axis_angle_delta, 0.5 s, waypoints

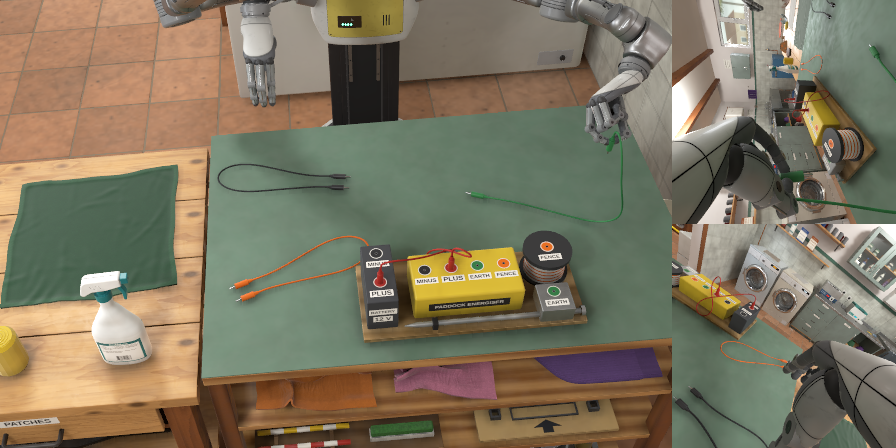R 662 -235 296, 0 0 -100, 100 0 0, 104, tips 9 -10 133, 25 112 135, 7 113 135, -11 113 131. L 867 487 260, 78 8 -62, -21 97 -14, 0, tips 18 -40 123, 21 -61 124, 7 -49 67, -12 -47 60. Base. Camera 2138 -64 1459, -67 -2 -74, 2 100 -4

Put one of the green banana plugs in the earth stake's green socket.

right position: 0.0 0.0 0.1; rotation: 0.80 -0.59 -0.01 0.1
left position: 0.0 0.0 0.1; rotation: 0.70 -0.63 0.33 0.1; thumb: 0.3 -1.6 -0.7; index: 0.1 1.4 -0.8; middle: 0.0 0.0 0.0; ring: 0.0 0.0 0.0
base: 10.5 0.4 -5.7
